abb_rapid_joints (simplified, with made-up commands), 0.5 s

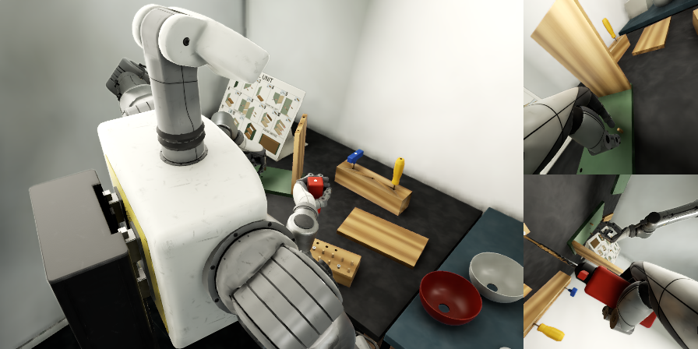R joints 26 6 -71 91 -55 -33 -4, 527 224 981, 98 15 -10, -15 99 2, 0, tips 17 39 130, 24 56 131, 6 49 130, -11 56 129. L joints 8 83 -52 99 59 -11 18, 483 571 822, 0 0 -100, -96 28 0, 5, tips 16 -35 134, 17 -66 135, 7 -47 80, -11 -43 71. Torso joints 822. Base. Camera -93 -474 1736, 40 68 -61, 87 -50 0
T_ROB_R: MoveAbsJ [26.0,5.5,-71.2,90.6,-54.8,-33.2,-4.5], v10, fine, tool0;
T_ROB_R: g_MoveTo 0.0;
T_ROB_R: Set_thumb [17.0,38.7,129.7];
T_ROB_R: Set_index [23.8,56.2,131.1];
T_ROB_R: Set_middle [6.4,48.6,130.3];
T_ROB_R: Set_ring [-10.9,55.9,129.1];
T_ROB_L: MoveAbsJ [7.7,83.4,-51.9,98.6,58.6,-11.3,17.9], v10, fine, tool0;
T_ROB_L: g_MoveTo 5.3;
T_ROB_L: Set_thumb [16.0,-34.9,134.2];
T_ROB_L: Set_index [16.8,-66.3,135.2];
T_ROB_L: Set_middle [7.1,-46.7,80.2];
T_ROB_L: Set_ring [-11.0,-43.4,71.0];
Set_torso [822.3];
Set_base [0.0,0.0,0.0];

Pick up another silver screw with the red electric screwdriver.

T_ROB_R: MoveAbsJ [25.5,4.9,-70.7,88.7,-56.5,-31.9,-3.0], v20, fine, tool0;
T_ROB_R: Set_thumb [11.0,59.9,122.6];
T_ROB_R: Set_index [21.8,43.9,125.8];
T_ROB_R: Set_middle [6.3,47.9,129.9];
T_ROB_R: Set_ring [-11.0,54.1,128.8];
T_ROB_L: MoveAbsJ [7.6,83.4,-51.9,98.6,58.5,-11.3,17.9], v10, fine, tool0;
T_ROB_L: g_MoveTo 5.9;
T_ROB_L: Set_thumb [15.5,-35.1,134.2];
T_ROB_L: Set_index [16.3,-67.1,135.6];
T_ROB_L: Set_middle [7.1,-46.5,79.8];
T_ROB_L: Set_ring [-11.0,-43.5,70.8];
Set_base [-0.1,0.1,0.0];
